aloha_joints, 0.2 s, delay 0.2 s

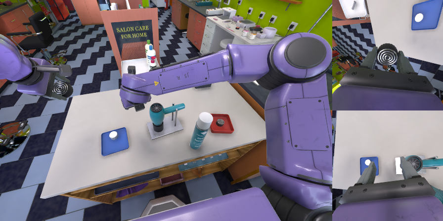R joints 127 17 69 107 66 73 58, 509 35 264, 55 13 -82, 24 -97 0, 69. L joints 170 43 26 112 -48 -67 138, 536 275 361, 53 3 -85, -83 22 -51, 56. Torso joints 834. Base. Head -12 50. Camera 125 -16 650, 63 -13 -77, -21 -98 0
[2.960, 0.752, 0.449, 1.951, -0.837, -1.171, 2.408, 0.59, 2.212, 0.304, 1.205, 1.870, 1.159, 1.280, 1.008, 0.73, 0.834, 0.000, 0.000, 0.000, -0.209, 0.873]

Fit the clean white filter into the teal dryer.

[2.960, 0.753, 0.449, 1.951, -0.836, -1.171, 2.407, 0.49, 2.018, 0.064, 1.189, 1.672, 1.064, 1.121, 1.023, 0.73, 0.834, 0.000, 0.000, 0.000, -0.208, 0.872]
